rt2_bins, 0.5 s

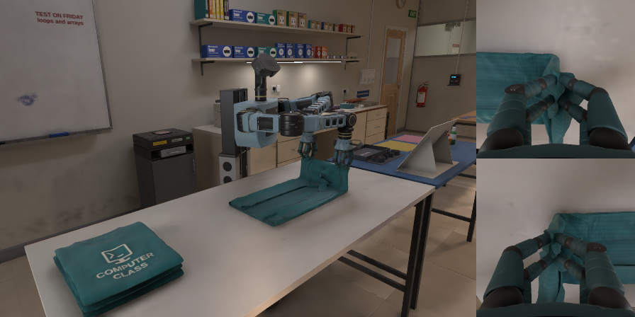R 503 -115 906, 0 -1 -100, -42 -91 1, 2, tips 18 -12 128, 19 6 127, -19 7 128, -19 -9 128. L 317 -24 910, -1 -1 -100, 43 90 -2, 2, tips 18 11 128, 19 -7 128, -19 -8 128, -19 8 128. Base. Camera 652 -1562 1346, -41 87 -27, 91 42 -3

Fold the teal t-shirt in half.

0 114 98 155 125 129 128 255 128 128 128 128 128 128 128 128 128 128 128 128 114 98 156 125 129 128 255 128 128 128 128 128 128 128 128 128 128 128 128 128 128 128
